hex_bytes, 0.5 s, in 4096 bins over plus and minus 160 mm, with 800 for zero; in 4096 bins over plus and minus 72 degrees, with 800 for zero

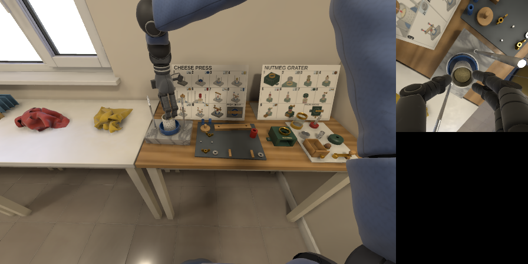R -142 383 560, -3 100 -1, 48 1 -88, 44, tips 0 -34 177, 15 31 178, -15 33 178. Base. Head -6 42. Camera 1349, 0 68 74, 100 0 0

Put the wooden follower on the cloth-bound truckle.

7E18034337F583A8019F58007B77F780084D80180083F800800800800800800
